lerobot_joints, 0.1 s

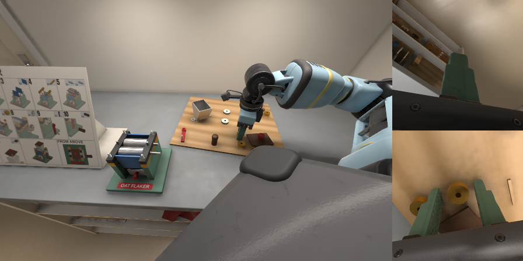R joints 129 93 -93 131 -87 94 9, 344 -421 26, 0 0 -100, 48 -88 0, 40. L joints 166 69 -98 113 120 -115 34, 374 362 248, 0 0 -100, 26 97 0, 0. Torso joints 360. Base. Head -42 44. Camera 192 -55 385, 54 -48 -69, -67 -75 0
{"right_j1.pos": 128.7, "right_j2.pos": 93.3, "right_j3.pos": -93.2, "right_j4.pos": 131.0, "right_j5.pos": -87.0, "right_j6.pos": 94.0, "right_j7.pos": 9.4, "right_grip.pos": 36, "left_j1.pos": 166.0, "left_j2.pos": 69.1, "left_j3.pos": -97.8, "left_j4.pos": 112.8, "left_j5.pos": 120.2, "left_j6.pos": -114.9, "left_j7.pos": 34.4, "left_grip.pos": 0, "t1.pos": 359.9, "forward.pos": 0.0, "left.pos": 0.0, "turn_left.pos": 0.0, "pan.pos": -41.8, "tilt.pos": 44.0}

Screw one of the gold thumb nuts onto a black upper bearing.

{"right_j1.pos": 128.7, "right_j2.pos": 93.3, "right_j3.pos": -93.1, "right_j4.pos": 131.0, "right_j5.pos": -86.9, "right_j6.pos": 94.0, "right_j7.pos": 9.4, "right_grip.pos": 0, "left_j1.pos": 165.9, "left_j2.pos": 69.1, "left_j3.pos": -97.9, "left_j4.pos": 112.8, "left_j5.pos": 120.2, "left_j6.pos": -114.9, "left_j7.pos": 34.4, "left_grip.pos": 0, "t1.pos": 359.9, "forward.pos": 0.1, "left.pos": 0.3, "turn_left.pos": 0.0, "pan.pos": -41.8, "tilt.pos": 43.9}
